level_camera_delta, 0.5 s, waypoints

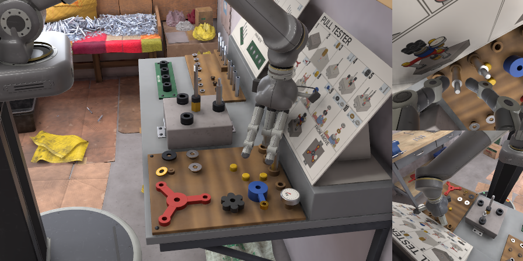R 197 633 933, -3 100 -4, -42 -5 -91, 27, tips 0 -26 176, 30 125 157, 0 24 178, -30 122 160. Camera 716, 0 55 84, 100 0 0

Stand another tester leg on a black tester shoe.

R500505499500500500473t500508500i500501500m500490500r500503497
